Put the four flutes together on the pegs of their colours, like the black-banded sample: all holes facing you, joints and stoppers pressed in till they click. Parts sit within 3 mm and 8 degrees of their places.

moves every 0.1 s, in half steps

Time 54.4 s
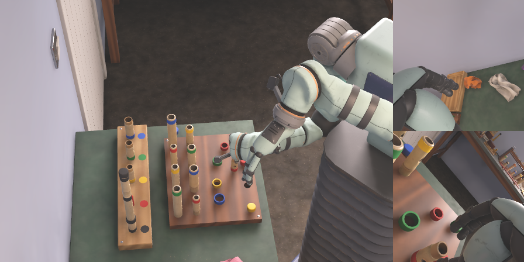C549 R527894559503600507495494600035t513516605i520564605m505564605e595862563 L529766453500600500571500571081t513510603i518411604m503410605e615741445

hold
hold
hold
hold
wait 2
R502498500500488500500
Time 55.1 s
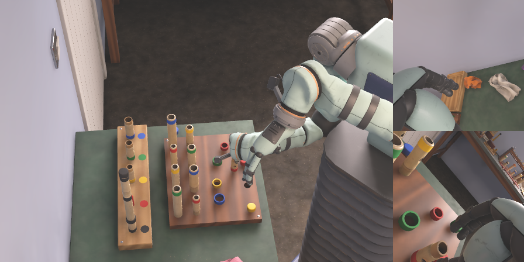C549 R527894559503600507493494600035t513516605i520564605m505564605e595862563 L530766453500600500571500571081t513510603i518411604m503410605e615741445

R500500500500474500500
R500502502500460500500
R502504502498448500500e496494592
R502504502498448500500
R502506502498454500500
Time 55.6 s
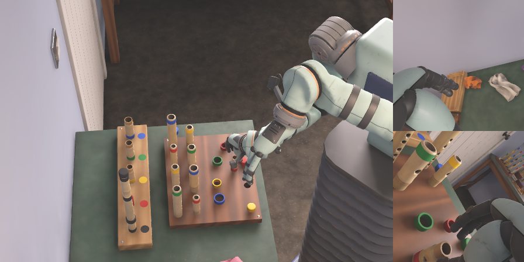C549 R527895559501600507458494590035t513516605i520564605m505564605e593861583 L530766453500600500571500571081t513510603i518411604m503410605e615741445

R502518500498470500500
R502528500500488500500
R502518500
hold
hold
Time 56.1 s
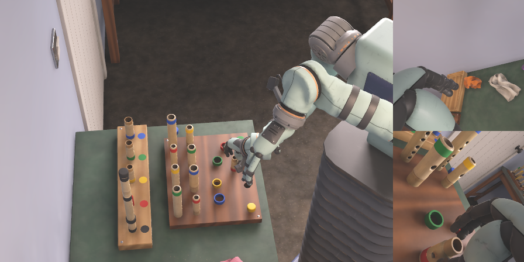C549 R527900559500600507446494584035t513516605i520564605m505564605e590859592 L529766453500600500571500571081t513510603i518411604m503410605e615741445

R504498500
Rt500504500i500497500m500497500
Rt500506500i500495500m500494500
R502498500i500495500
Rt500505500i500495500m500494500
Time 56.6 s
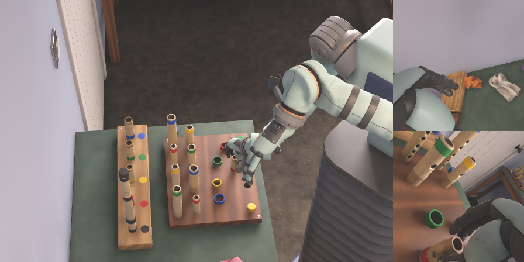C549 R527900559500600507446494584025t513521605i520559605m505558606e590859592 L530766453500600500571500571081t513510603i518411604m503410605e615741445

R502494500t500505500i500495500m500494500
Ri500495500m500494500
R504496500t500504500i500495500m500494500
Rt500501500i500495500m500499500
Rt500500499i500495500
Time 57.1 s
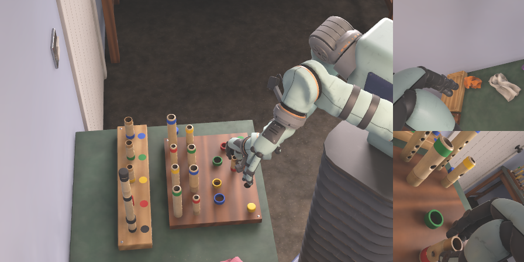C549 R527900559500600507446494584016t513524605i520552606m505553606e590859592 L530766453500600500571500571081t513510603i518411604m503410605e615741445

Rt500502499i500498500m500498499
Rt500508498i499498499m500495498
Rt501510498i499498499
R502494500500498500500
R502472500500494500500
R500444500500490500500i500497499m500495498
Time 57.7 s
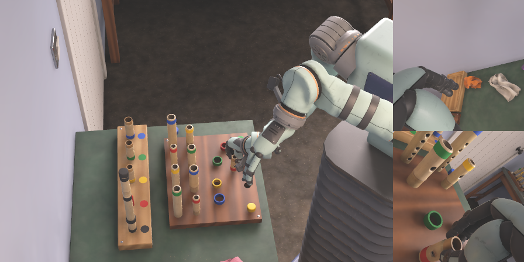C549 R527897559500600507444494583013t513526604i520551605m506552606e591859592 L529766453500600500571500571081t513510603i518411604m503410605e615741445

R492418496500480500500t500509498i500496499
R480398490500468500500t500510497m499494497
R458398483500460502500t501511497i499495498m499493497
R438408475500454502500t501512497
R419426467500450500500t501513496i499494498m500492497
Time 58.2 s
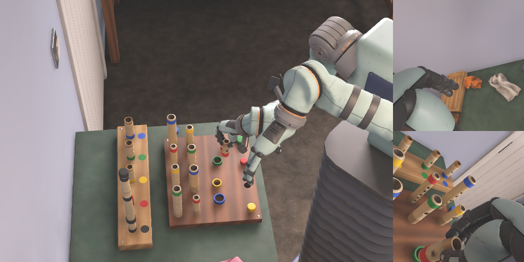C549 R518873556497600506421494561012t513526604i520550605m505552605e583860590 L530766453500600500571500571081t513510603i518411604m503410605e615741445

R407448462500448500500t501514496
R399466458500446502500t501515495i499493498m500491496e373446552
R397480458500444502500
R395486460498444500500
R395488458498444500500
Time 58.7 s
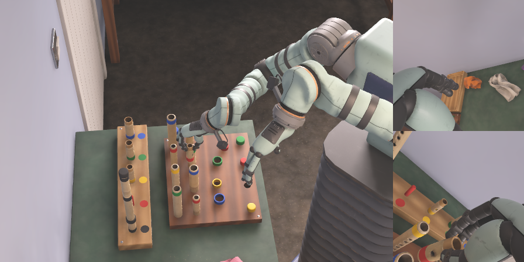C549 R489866544495600505401495515011t513527604i521550605m506552606e551845600 L529766453500600500571500571081t513510603i518411604m503410605e615741445

R395488458498444502500
R393488458498444502500
R393488458496448502500
R395494458496450502500
R403520464498454502500
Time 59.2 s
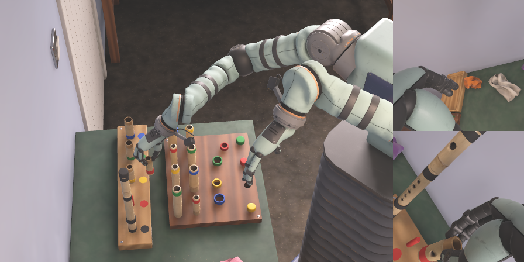C549 R460864532494600502407495465011t513527604i521550605m506552606e532829597 L530766453500600500571500571081t513510603i518411604m503410605e615741445

R417546470498460502500
R450560481498470502500
R480564492498478502500t503514496m499490496
R496552498
R504536500
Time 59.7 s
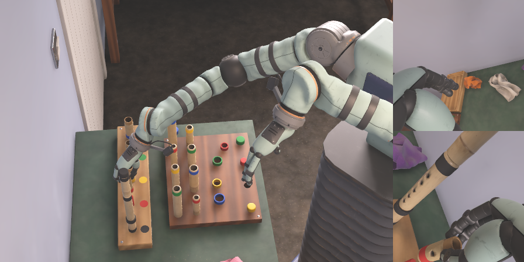C549 R447879527493600499418494442011t514527605i521550605m505551606e527829586 L529766453500600500571500571081t513510603i518411604m503410605e615741445

R504522502
R504514500
hold
Rt500515495
hold
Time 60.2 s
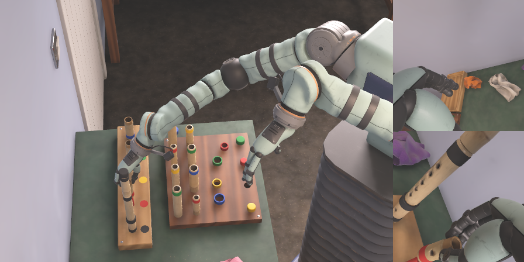C549 R447883527493600499418494443011t514527605i521550605m505551606e528831584 L529766453500600500571500571081t513510603i518411604m503410605e615741445

R504496502
hold
hold
R504498500504504502500
R504500500508510504500
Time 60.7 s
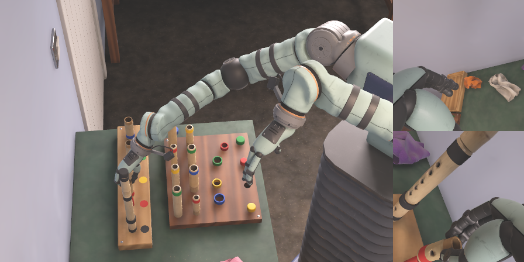C549 R447883528493600500418494444011t513527605i521550605m505551606e528831584 L530766453500600500571500571081t513510603i518411604m503410605e615741445

R504500498508514506500
R504502498508514506500
R504506500
R504508500
R504512500
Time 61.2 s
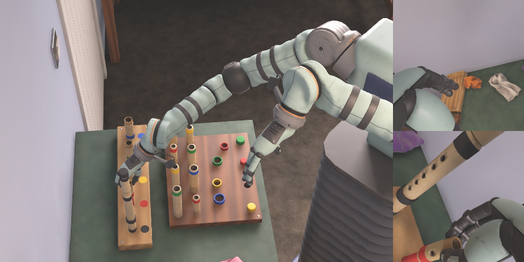C549 R447886528490599506413494451011t513527605i521550605m505551606e529833582 L530766453500600500571500571081t513510603i518411604m503410605e615741445

R504514500
R504508500
R504500500
hold
hold
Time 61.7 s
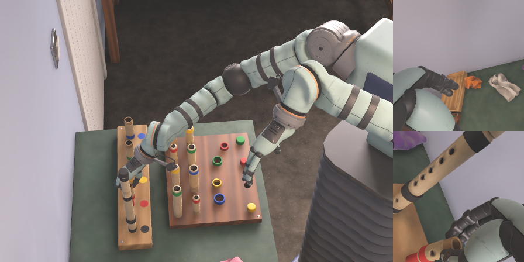C549 R447888528490599506413494450011t513527605i521550605m505551606e529834582 L529766453500600500571500571081t513510603i518411604m503410605e615741445

R502508500
R502522500
R502530502
R504534500
R504526498
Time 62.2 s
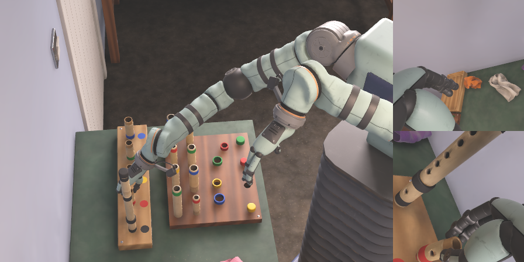C549 R447895528490599506413494450011t513527605i521550605m505551606e530835579 L529766453500600500571500571081t513510603i518411604m503410605e615741445

R502514500
R504504500
hold
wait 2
Rt500507498i499497499m500495498
Rt500501500i500500501m500500501
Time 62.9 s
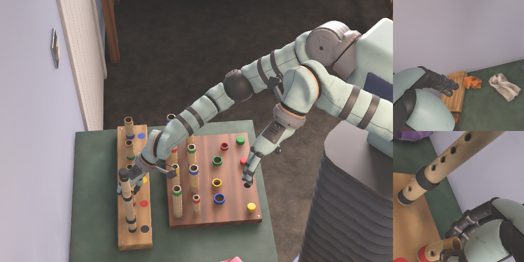C549 R447897528490599506413494450012t513526605i520550605m505551606e530835578 L530766453500600500571500571081t513510603i518411604m503410605e615741445

R502496502t500499500i500501500m500501500
Rt500499500i500501500m500502500
Rt500498499i500502499m500502499
R504496500t500497500i500503500m500503500
R504490500t500491500i500510500m500509500
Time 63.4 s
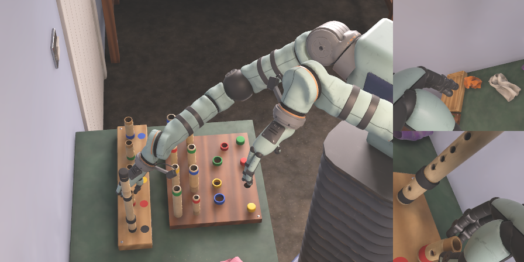C549 R447897528490599506413494450019t513523604i521554605m505554606e530835578 L529766453500600500571500571081t513510603i518411604m503410605e615741445

R504482500t500488500i500513500m500512500
R504462500t500491500m500510499
R508442504t500496500i499505500
R530430521
R557430541
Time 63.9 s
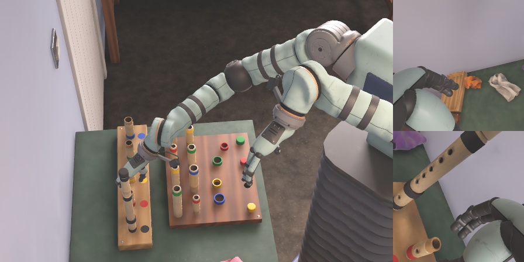C549 R451885531489599506413494451040t513513605i520565605m505566605e531834586 L529766453500600500571500571081t513510603i518411604m503410605e615741445

R581454558
R597482568
R603494572
R603498574
R601500574500504498500
